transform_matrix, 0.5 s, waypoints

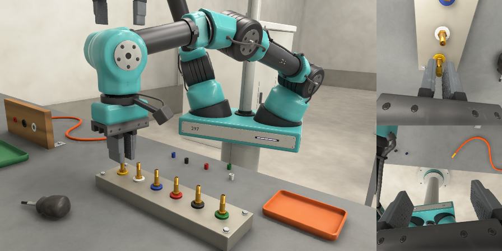R 607 -205 325, 0 0 -100, 0 -100 0, 94. L 791 -88 68, -1 0 -100, 93 -36 -1, 14. Camera 1256 224 288, -90 -34 -28, -36 93 3
right matrix: 1.000 0.000 0.000 0.607 0.000 -1.000 0.000 -0.205 0.000 0.000 -1.000 0.325; gripper: 0.094
left matrix: 0.360 0.933 -0.009 0.791 0.933 -0.360 -0.003 -0.088 -0.006 -0.007 -1.000 0.068; gripper: 0.014

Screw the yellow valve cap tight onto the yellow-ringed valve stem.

left matrix: -0.625 0.780 -0.005 0.790 0.780 0.625 -0.007 -0.088 -0.002 -0.009 -1.000 0.069
